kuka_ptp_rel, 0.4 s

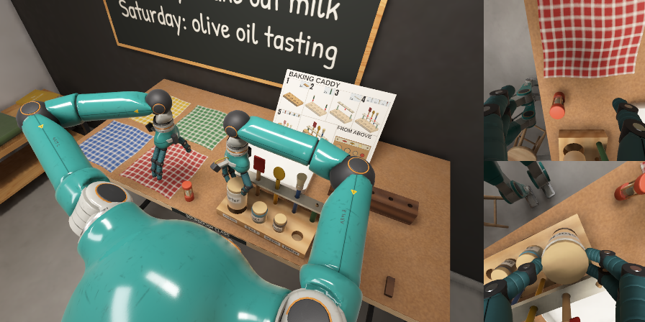R joints 116 24 -70 93 96 -93 28, 402 99 147, -1 1 -100, 40 91 1, 53, tips 0 -35 145, 12 35 146, -12 34 146. L joints 76 101 -46 126 -77 88 43, 380 338 145, -1 0 -100, 100 -8 -1, 126, tips 0 75 145, 12 -74 147, -12 -74 147. Torso joints 420. Base. Camera -83 -200 828, 61 35 -71, 50 -86 0

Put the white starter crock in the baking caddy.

R: PTP_REL {A1 -0.66, A2 -0.19, A3 -0.46, A4 0.02, A5 -0.71, A6 0.50, A7 -0.07}
R: GRIP(37.9)
